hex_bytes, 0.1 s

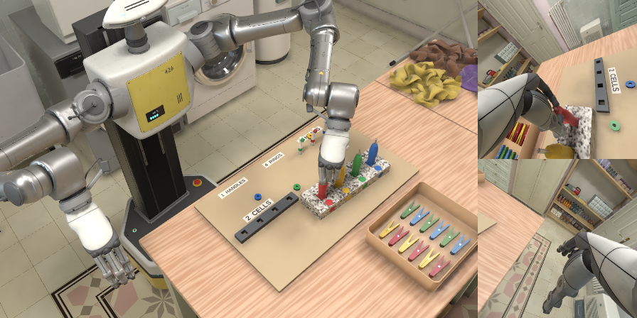R -322 827 490, 0 100 0, 57 0 -82, 104, tips 9 -10 133, 25 112 135, 7 113 135, -11 113 131. L 186 943 791, -1 100 -4, 26 4 96, 8, tips 17 -32 122, 18 -65 124, 7 -48 72, -11 -44 65. Base. Camera 1076, -4 73 68, 100 6 0

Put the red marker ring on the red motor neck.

800800800800800800000800800800800800800800800800800800800800800800800800800FFF800800800800800800800800800800800800800800800
